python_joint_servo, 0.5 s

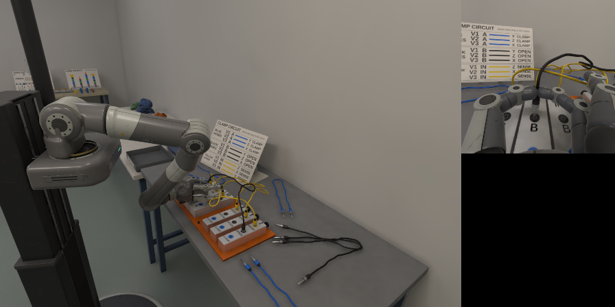R joints 2 96 20 120 32 -146 115, 506 242 973, 91 40 -3, 40 -91 0, 0, tips 0 -13 158, 30 95 176, 0 8 160, -30 95 176. Torso joints 991. Base. Camera 411 -843 1619, 17 90 -41, 99 -17 3
arm.servo_j([0.026, 1.667, 0.344, 2.090, 0.550, -2.549, 2.012])
arm.gripper.move(0.000)
arm.move_thumb(0.000, -0.013, 0.158)
arm.move_index(0.030, 0.095, 0.176)
arm.move_middle(0.000, 0.008, 0.160)
arm.move_ring(-0.030, 0.095, 0.176)
torso.move(0.991)
base.move(0.000, 0.000, 0.000)

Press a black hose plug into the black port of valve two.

arm.servo_j([0.054, 1.690, 0.346, 2.110, 0.540, -2.587, 2.003])
arm.move_thumb(0.000, 0.003, 0.147)
arm.move_middle(0.000, -0.017, 0.142)
